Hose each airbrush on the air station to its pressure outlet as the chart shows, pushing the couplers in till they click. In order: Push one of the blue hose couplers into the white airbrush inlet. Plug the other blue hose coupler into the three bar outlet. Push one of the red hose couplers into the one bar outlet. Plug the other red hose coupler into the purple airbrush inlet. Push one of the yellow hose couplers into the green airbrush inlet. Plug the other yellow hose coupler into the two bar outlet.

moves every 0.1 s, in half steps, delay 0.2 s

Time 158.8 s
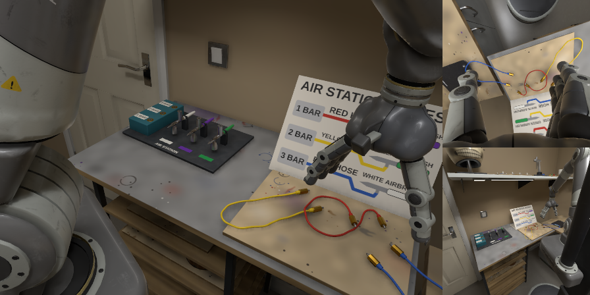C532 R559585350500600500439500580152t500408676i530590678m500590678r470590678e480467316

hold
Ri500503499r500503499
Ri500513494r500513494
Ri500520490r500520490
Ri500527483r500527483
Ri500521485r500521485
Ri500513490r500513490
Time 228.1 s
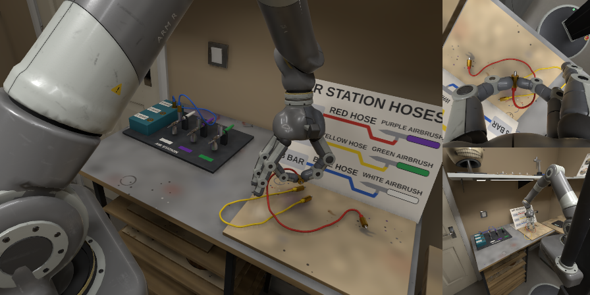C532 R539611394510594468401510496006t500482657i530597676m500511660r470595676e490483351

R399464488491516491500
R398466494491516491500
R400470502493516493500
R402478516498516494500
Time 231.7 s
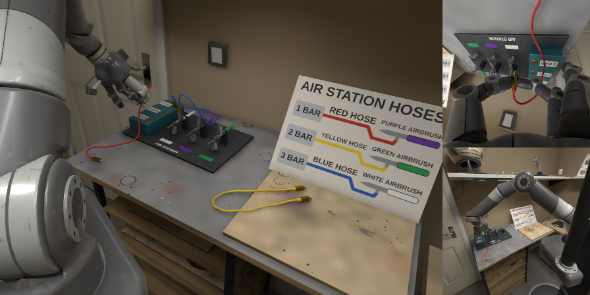C532 R437607488551581530429519568006t500482657i530597676m500511660r470595676e428502386

R519536560531504485500
R513546535533506489500
R505550514531508492500
R504542502523508494500
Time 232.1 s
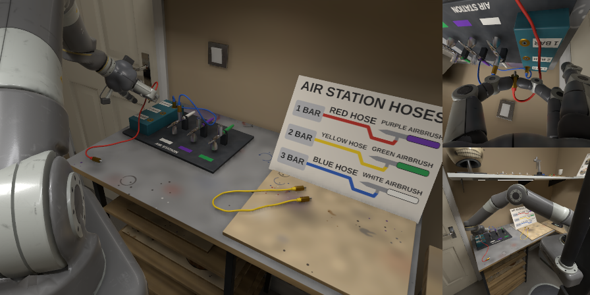C532 R440615502560567544434510574006t500482657i530597676m500511660r470595676e420515391

R504530500516506495500
R504514500
Rt500518490i500499500m500472480
R500500498
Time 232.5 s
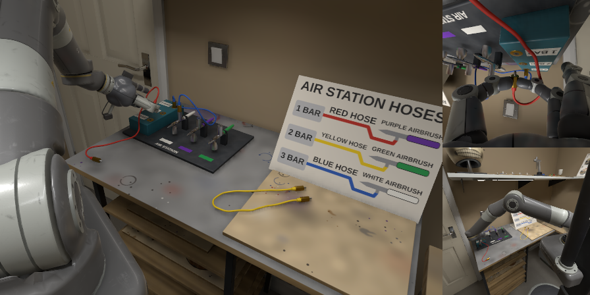C532 R441622503564559549438503578006t500482657i530597676m500511660r470595676e414521392

hold
Ri500498500m500471480
hold
hold
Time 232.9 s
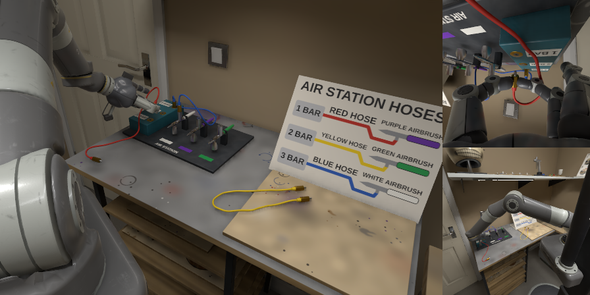C532 R441622503564559549438503578006t500482657i530595676m500511660r470595676e414521392

hold
R500504498507500493500
R497510494515500483500
R493514491520500476500
R493512493522500472500
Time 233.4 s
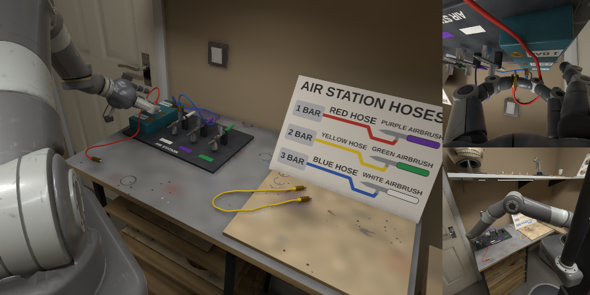C532 R441623502568552552438502578006t500482658i530594676m500511661r470595676e410523392

R495512494520500474500
R494512496518500479500
R496512496
R498512498
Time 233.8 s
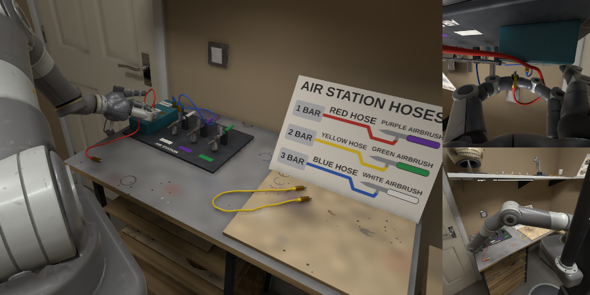C532 R439625501575531558438502579006t500482658i530594676m500511661r470595676e398535390

R498510498500500498500
R498512498
R496512498
R498512496
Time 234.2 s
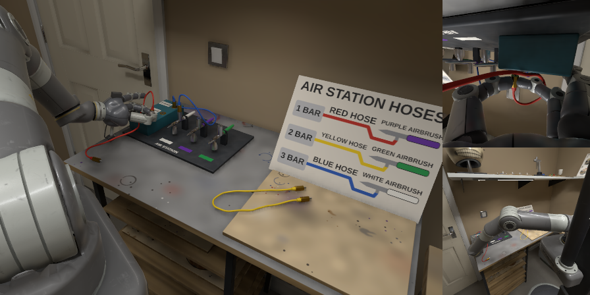C532 R439628501576529558438502579006t500482658i530594676m500511661r470595676e397538390

R496508496
R497506494
hold
hold
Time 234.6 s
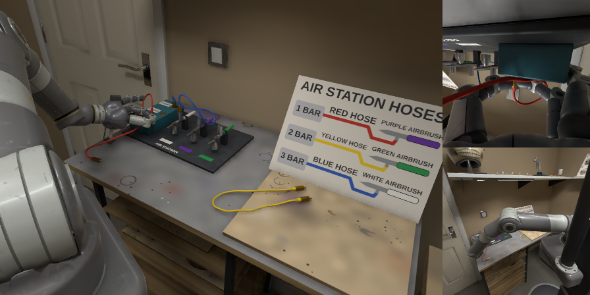C532 R438629500576529558438502579006t500482658i530594676m500511661r470595676e397540390

R500500500500500500500
hold
hold
hold
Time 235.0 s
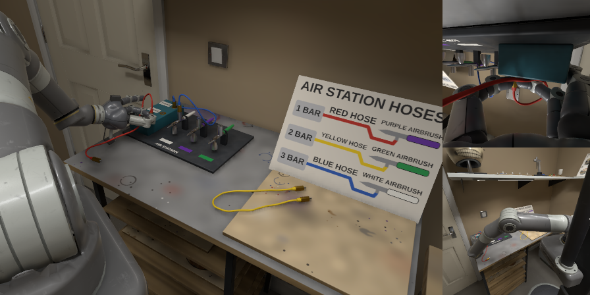C532 R438629500576529559438502579005t500482658i530594676m500511661r470595676e397540390

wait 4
Rt500519489m500470478
Rt500516491i500504499m500474482r500503499
Rt500505496i500516492m500490491r500514492
Rt500494501i500526484m500507498r500523486
Rt500491502i500521487m500513499r500520487
Rt500491502i500516488m500515501r500514490
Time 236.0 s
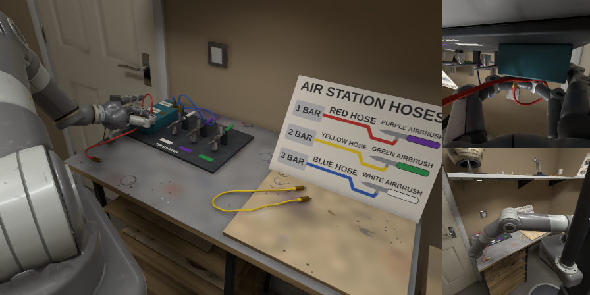C532 R438629500576529559438502579008t500481658i530609669m500512659r470608669e397540390

Rt500494500m500513501r500509493
Rt500498499r500506495
Ri500501499m500505500
R500498498m500502500
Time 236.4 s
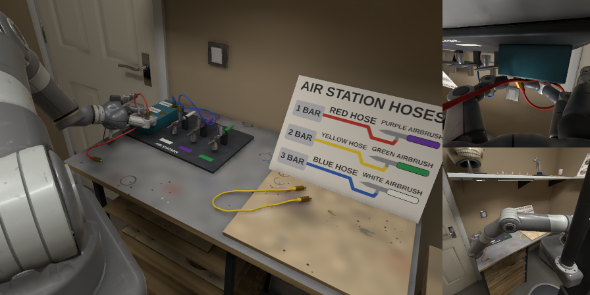C532 R438629500576529559438502579031t500473658i530624657m500527660r470623658e396540390

R498496496
Rm500499500
R498494498m500496500
hold
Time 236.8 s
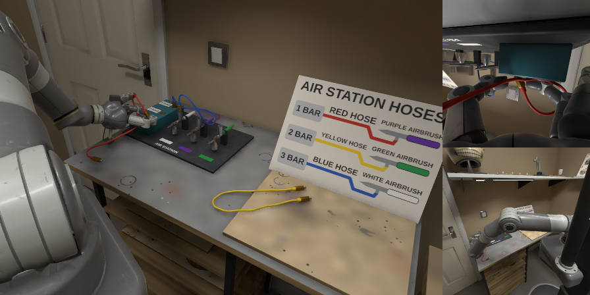C532 R438629500576529559438502579032t500473658i530624657m500529660r470624657e396539390

Rm500496500
Rm500498500
hold
hold
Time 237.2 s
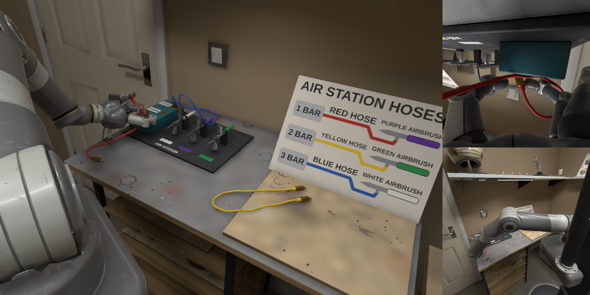C532 R437628500576529559438502579028t500473658i530624657m500525660r470624657e396539390

hold
R498500502498500504500
R494500503496500506500
R488502497493500507500
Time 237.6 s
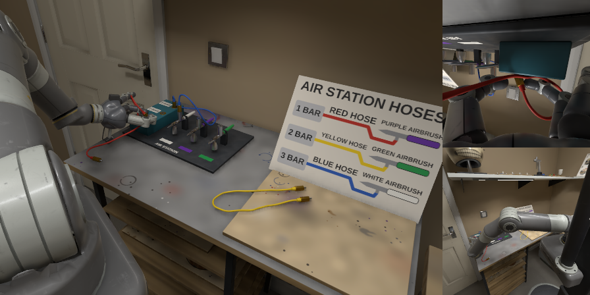C532 R437628500575530558438502579028t500473658i530624657m500524660r470624657e397538390

R485506491491500511500
R489504493
hold
R500502498
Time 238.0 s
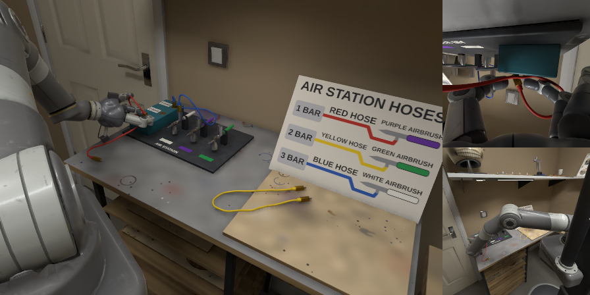C532 R435629499573537557438502579028t500473658i530624657m500524660r470624657e398535390

hold
hold
R502498498t500504499m500496500
R502500496m500495500
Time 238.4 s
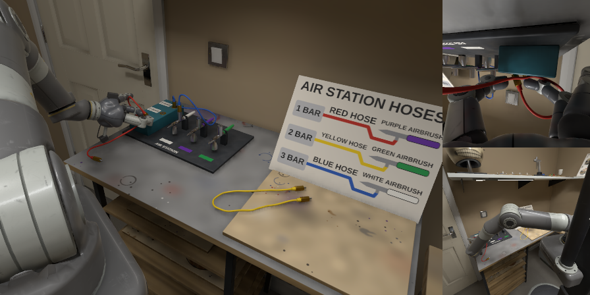C532 R435629499573537557438502579028t500473658i530624657m500524660r470624657e398535390

R504500494t500504500m500495500
Rt500503500m500495500
Rt500503500m500501500
Rt500503500
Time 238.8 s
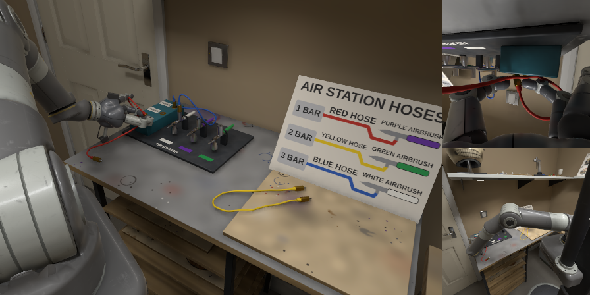C532 R435629498573537557438502579019t500477658i530624657m500519660r470624657e398534390

Rt500504500
Rt500504500
Rt500504500
Rt500504500
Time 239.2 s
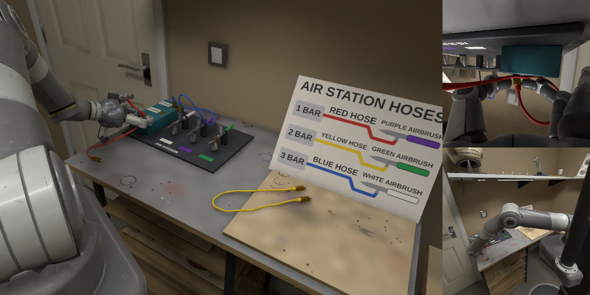C532 R435629498573537557438502579016t500481658i530624657m500520660r470624657e398534390

Rt500504500
hold
Rt500502497i500499501m500493497r500499501
Rt500508494i500494505m500482491r500495504
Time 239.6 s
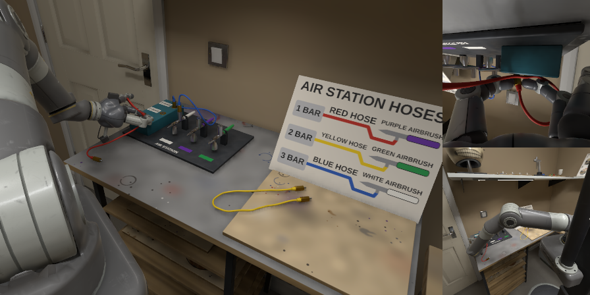C532 R435629498573537557438502579013t500485658i530624657m500521660r470625657e398534390

Rt500514490i500493506m500473485r500493506
Rt500516489i500492506m500474484r500492506
Rt500517489i500492506m500475485r500492506
Ri500492506r500492506
